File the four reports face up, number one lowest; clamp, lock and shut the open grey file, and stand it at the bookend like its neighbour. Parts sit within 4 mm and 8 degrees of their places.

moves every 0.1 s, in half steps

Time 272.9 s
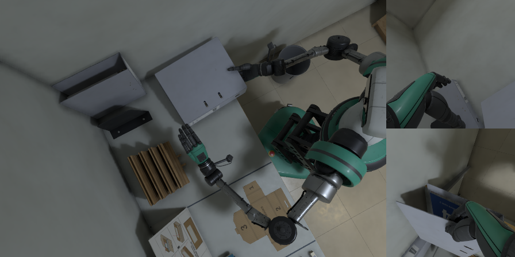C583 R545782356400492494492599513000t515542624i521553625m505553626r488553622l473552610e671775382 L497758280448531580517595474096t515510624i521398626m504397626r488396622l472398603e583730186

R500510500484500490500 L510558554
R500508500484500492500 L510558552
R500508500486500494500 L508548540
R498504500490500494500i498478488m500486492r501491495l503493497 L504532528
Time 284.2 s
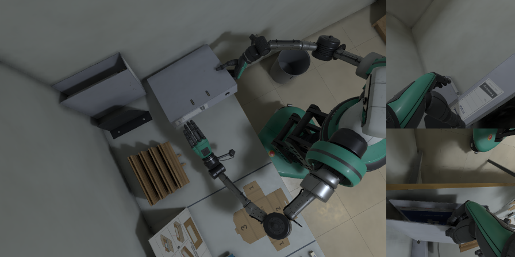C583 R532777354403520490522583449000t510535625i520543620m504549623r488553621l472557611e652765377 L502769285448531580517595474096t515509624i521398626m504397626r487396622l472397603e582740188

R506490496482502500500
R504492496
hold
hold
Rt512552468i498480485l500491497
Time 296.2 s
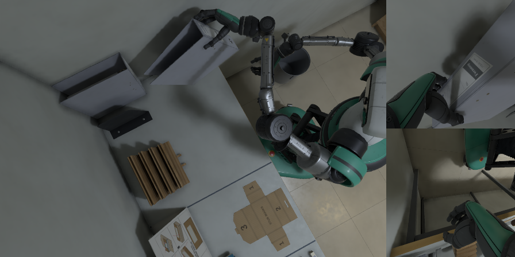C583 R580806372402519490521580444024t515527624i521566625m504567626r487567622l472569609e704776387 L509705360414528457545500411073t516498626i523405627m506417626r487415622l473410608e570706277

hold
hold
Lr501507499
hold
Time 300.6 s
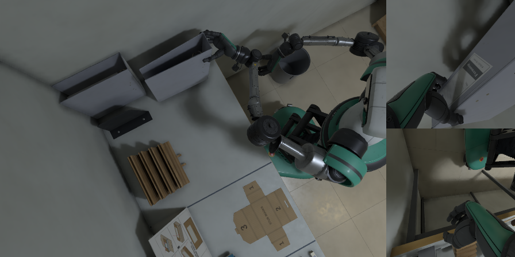C583 R580806372402519490521580444024t515527624i521566625m504567626r487567622l472569609e704776387 L510734359412471462540499408073t516499625i522405627m506417626r487412622l473410608e565720275

L468500480t499449493i499524501r500506500
L484498488
L494498496
Li499525501m499518496r500496500
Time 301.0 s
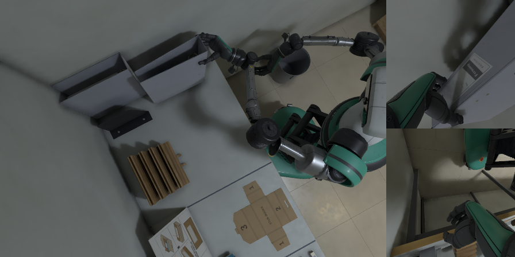C583 R580806372402519490521580444024t515527624i521566625m504567626r487567622l472569609e704776387 L505734357412471462540499408073t515499625i521405627m505417626r487415622l473410608e564720273

hold
hold
L490498494498502502500i499524501r501507499
L480498488
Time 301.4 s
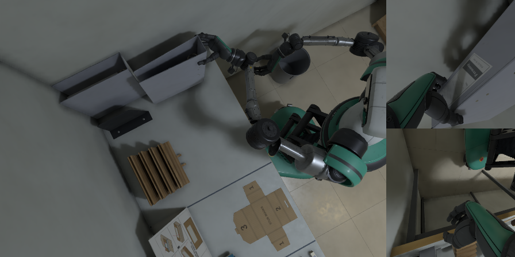C583 R580806372402519490521580444024t515527624i521566625m504567626r487567622l472569609e704776387 L504734356412471462540499408073t515499625i521405627m505417626r488414622l473410608e564720272

L466498480r500505500
L456498476i500525501r500495500
L450498472
L450498472
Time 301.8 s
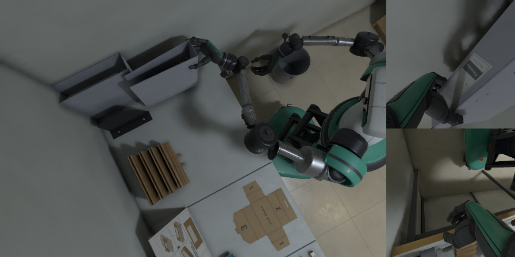C583 R580806372402519490521580444024t515527624i521566625m504567626r487567622l472569609e704776387 L495734351412471462539499408073t515499625i521405627m505417626r488411621l473410608e562720269

L450498470t500449493i500524501r500507500e494496480
L446498468
L442498466
L440498464i499525501m499518496r500496500
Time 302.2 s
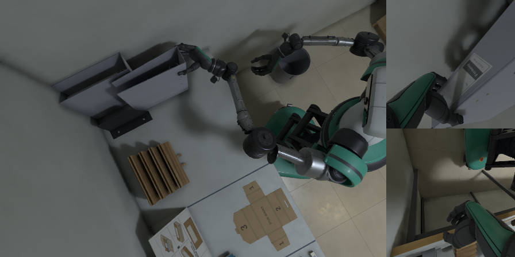C583 R580806372402519490521580444024t515527624i521566625m504567626r487567622l472569609e704776387 L483734345412471462539499408073t516499625i521405627m505417626r488415622l473410608e561720264

L438498464498500502500
L438498464498498502500
L442496466i500524501r500504500
L446496468r500508500e498500496
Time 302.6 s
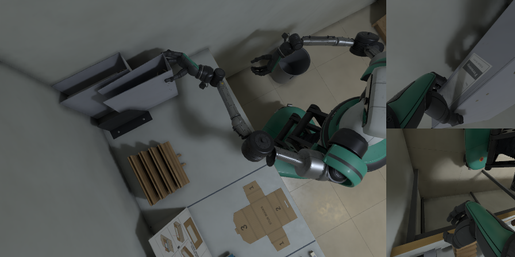C583 R580806372402519490521580444024t515527624i521566625m504567626r487567622l472569609e704776387 L471734338412471461541499409073t516498625i521405627m505417626r488413622l473410608e560722262

L446496468500498502500
L448496470i499525501r500496500
L448496470
L448496470498498502500
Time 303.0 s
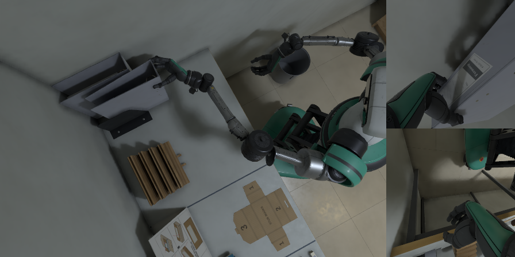C583 R580806372402519490521580444024t515527624i521566625m504567626r487567622l472569609e704776387 L459734331413472460542499409073t516499625i521405627m505417626r488411622l473410608e560724262

L458496476i500524501r500505500
L472496482r500508500
L486496492
Li499525501r500496500
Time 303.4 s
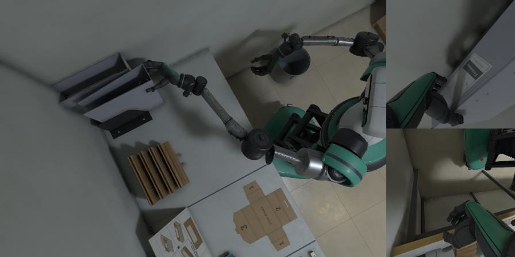C583 R580806372402519490521580444024t515527624i521566625m504567626r487567622l472569609e704776387 L453734328413472460542499409073t516499625i521405627m505417626r488415622l473410608e560726264

hold
hold
Lr500505500
Li500524501r500507500
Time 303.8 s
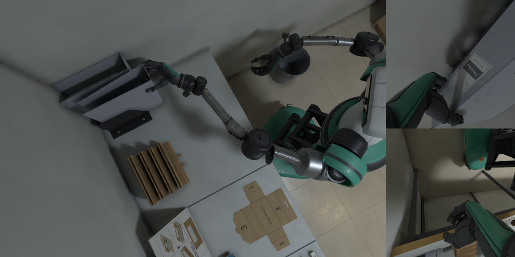C583 R580806372402519490521580444024t515527624i521566625m504567626r487567622l472569609e704776387 L453734328413472460542499409073t516499625i521405627m505417626r488414622l473410608e560726264

L504494500
L504494500500500504500i499525501r500496500
hold
hold
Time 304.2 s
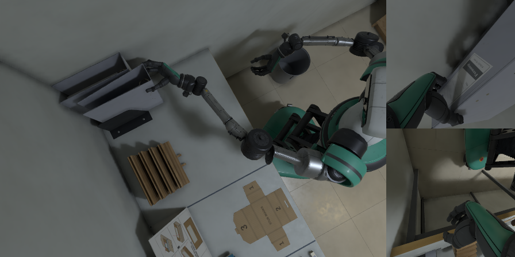C583 R580806372402519490521580444024t515527624i521566625m504567626r487567622l472569609e704776387 L453734328413471460542499409073t516499625i521405627m505417626r488411622l473410608e560726264

Lt500452494i499523501m499517496r500505499l500502501
L504496502500500500500t499477501i500511502m499508499r500504500l500500501
Lt499500500i500499500m500500501r500500501
Lt500501500m500499500r500497501l500498499
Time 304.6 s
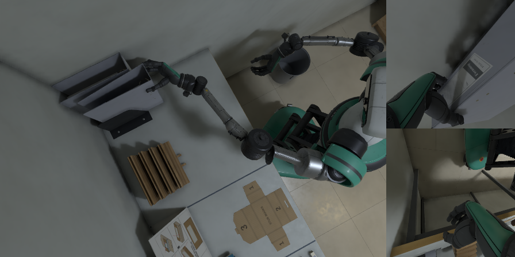C583 R580806372402519490521580444024t515527624i521566625m504567626r487567622l472569609e704776387 L454734329413472460542499409076t516500625i521404627m505415627r488413622l473411609e560726264

L502496500t500501500i500498499m500499499r500496500l500497499
Lt499501500m500498499r500496500l500495498
Lt499502501m500497500r500496500l499494498
Lt498507499i500495499m500489500r500489500l499492496
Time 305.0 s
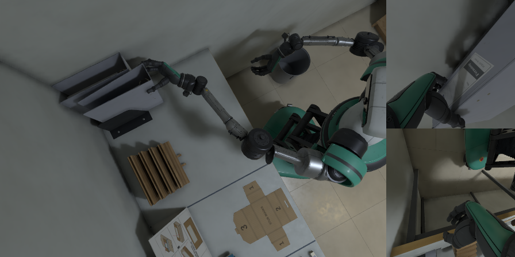C583 R580806372402519490521580444024t515527624i521566625m504567626r487567622l472569609e704776387 L454734329413471460542499409085t516508624i521404627m505413626r487408622l473407608e560726264

Lt498507498i499492497m500486499r500488499l499489495
Lt499503499i499490497m499486499r500490499l500492496
Lt499503499i499490497l499494497
Lt500499500i500494498
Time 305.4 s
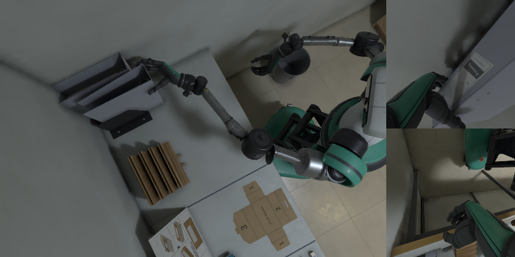C583 R580806372402519490521580444024t515527624i521566625m504567626r487567622l472569609e704776387 L454734329413471460542499409096t515513623i520394624m504397626r487397622l472398603e560726264

L502500500t500497501i501499500
hold
hold
L504498502
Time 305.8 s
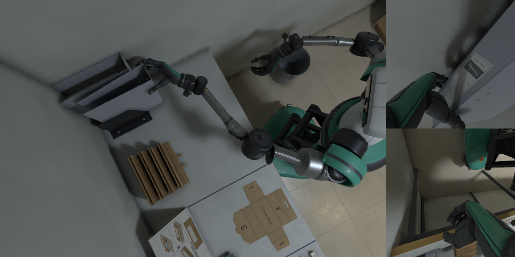C583 R580806372402519490521580444024t515527624i521566625m504567626r487567622l472569609e704776387 L454734329413471460542499409096t515510624i521394624m504397626r487396622l472397603e560726264

L510498504i500501500
L524500512i500502501
L542500522i500503501r500501500l500499500
L552506522502500498500t500498501i500504501r500504500l500503502e498484490
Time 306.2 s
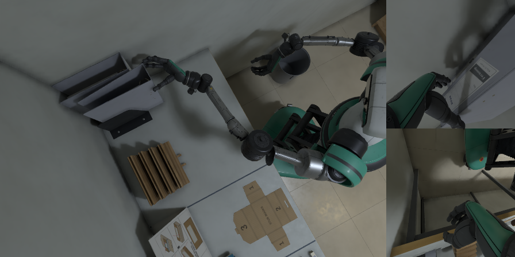C583 R580806372402519490521580444024t515527624i521566625m504567626r487567622l472569609e704776387 L460734332413472460542499409096t515509624i521397625m504397626r487397622l472397603e560725262

L554514512504498494500t500488503i499509502m500503500
L544532492506496488500t500497500i500503500m500502499r500502500l500502501
L534548470510496482500t500493502i500503501m500501500
L526560454512496476500t501482501i500509501m500505500
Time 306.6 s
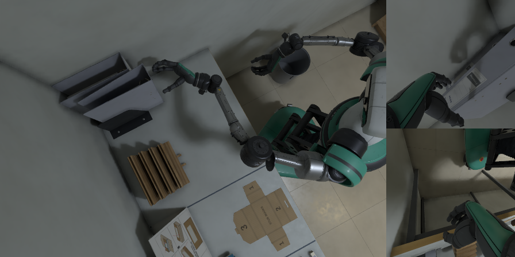C583 R580806372402519490521580444024t515527624i521566625m504567626r487567622l472569609e704776387 L469742329411483457544500410087t515502626i521402626m504399625r487400622l472400605e559723257

L524560452514494476500t500499500i500501500m500502500
L522552460512494480500t500490501i500505500m500505500e496502462
L518542470508496484500t500514498i500493499m500499500
L510524482504498490500i500495499
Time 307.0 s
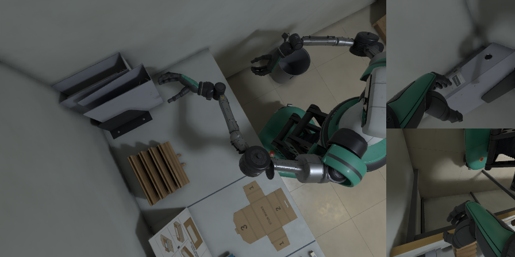C583 R580806372402519490521580444024t515527624i521566625m504567626r487567622l472569609e704776387 L474753321411499454546500411080t515498626i521404626m504402625r487400622l472400605e557724248

L504510492t500511498
L500502498502500498500i500498499
hold
hold
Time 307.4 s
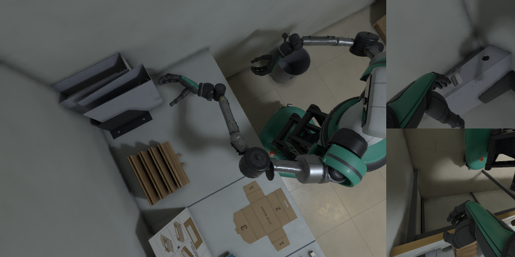C583 R580806372402519490521580444024t515527624i521566625m504567626r487567622l472569609e704776387 L474754320411500454546500411090t515505625i521401625m504401625r487400622l472400605e557724247

L498498496
L492498490
L482498484
L474498480
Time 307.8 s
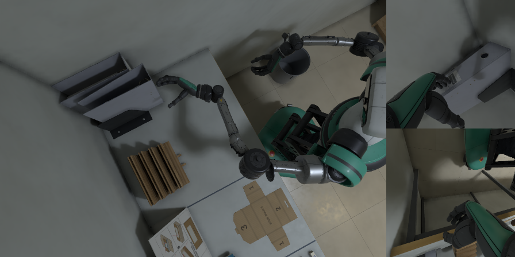C583 R580806372402519490521580444024t515527624i521566625m504567626r487567622l472569609e704776387 L471754318412500453547500412090t515506625i521401625m504401625r487400622l472400605e557725246

L470500482
L468500482
R500500500 L466500480
L466500478
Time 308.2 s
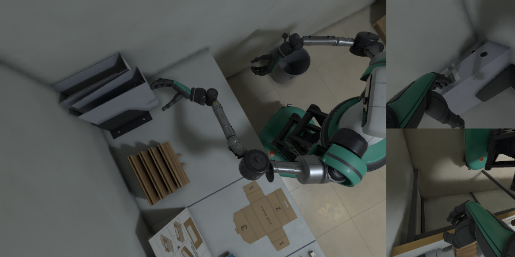C583 R580806372402519490521580444024t515527624i521566625m504567626r487567622l472569609e704776387 L465754315411500454546500411090t515506625i521401625m504400625r487400622l472400605e557725245

L470498480
L474498484500498500500
L482498490e500496508
L488500494
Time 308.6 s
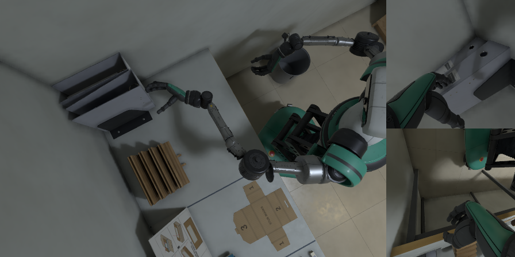C583 R580806372402519490521580444024t515527624i521566625m504567626r487567622l472569609e704776387 L460754312412500453547500412090t515506625i521401625m504400625r487400622l472400605e557726245

hold
L498500498
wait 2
L496500496
L494500496
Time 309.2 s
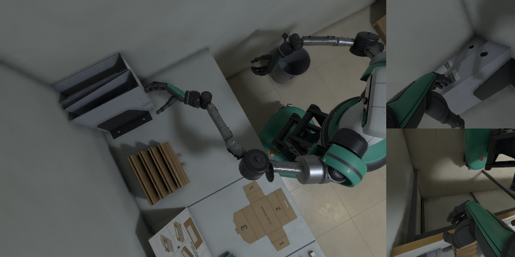C583 R580806372402519490521580444024t515527624i521566625m504567626r487567622l472569609e704776387 L459754312411500454546500411090t515506625i521401625m504400625r487400622l472400605e557726245

L492500494
L492500494
hold
hold
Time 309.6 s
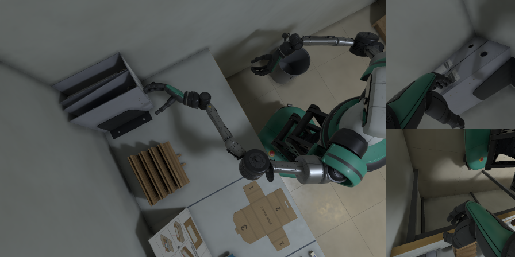C583 R580806372402519490521580444024t515527624i521566625m504567626r487567622l472569609e704776387 L458754311411500454546500411090t515506625i521401625m504400625r487400622l472400605e557726245

hold
L498500496m501501501
L496500496
hold
L496500496
Lm500502500
hold
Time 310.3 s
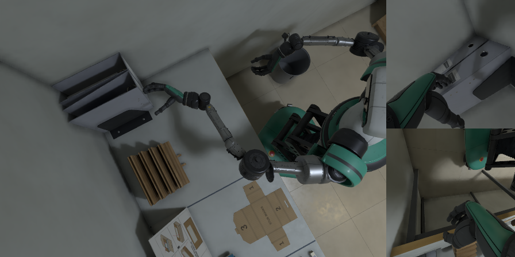C583 R580806372402519490521580444024t515527624i521566625m504567626r487567622l472569609e704776387 L458754311411500454546500411090t515506625i521401625m504400626r487400622l472400605e557726245

Rt500497500i500502500m500502500r500503500l500503500 L500500500t500504499i500496500m500498500r500497500l500498499
Rt500492500i500508500m500508500r500508500l500508500 L514500506t500507498i500493499m500493500r500493500l500496498
Rt500487500i500513500m500513500r500513500l501511500 L532500516m500492500r500494500l500496498
Rt500483500i500517500m500517500r500515500l500516500 L554498528m500495500
